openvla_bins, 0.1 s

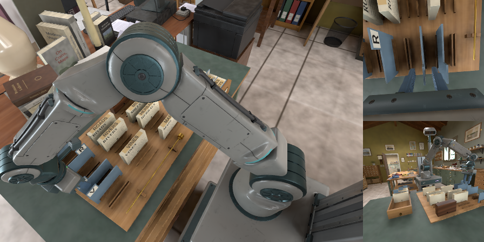R -313 188 604, 10 46 88, 86 41 -31, 36. Base. Camera 697, -2 -59 -81

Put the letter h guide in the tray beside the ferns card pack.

128 128 128 128 128 128 12 128 128 128
